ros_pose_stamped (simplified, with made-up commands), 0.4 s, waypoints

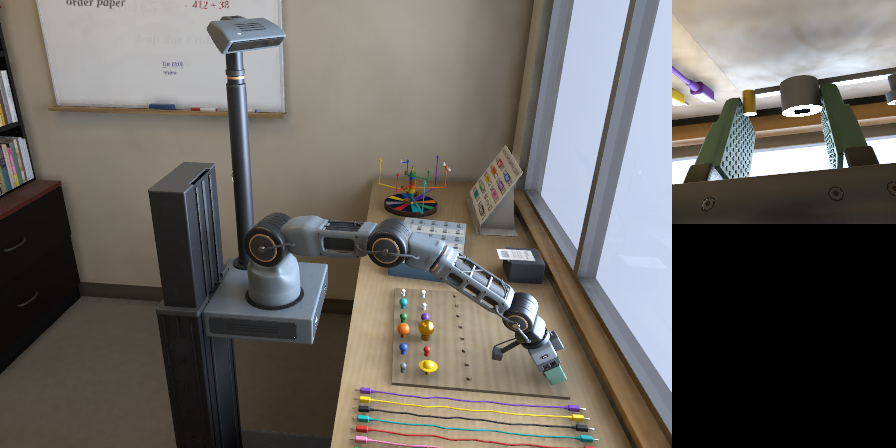R 772 -128 53, 53 3 -84, -7 100 0, 51. Base. Camera 365 -1233 896, -10 91 -40, 99 12 1
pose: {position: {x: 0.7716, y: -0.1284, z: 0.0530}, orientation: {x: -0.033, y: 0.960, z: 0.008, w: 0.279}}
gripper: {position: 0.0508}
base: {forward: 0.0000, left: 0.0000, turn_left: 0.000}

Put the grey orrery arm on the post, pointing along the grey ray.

pose: {position: {x: 0.6926, y: -0.0282, z: 0.1201}, orientation: {x: -0.123, y: 0.959, z: 0.025, w: 0.253}}
gripper: {position: 0.0408}
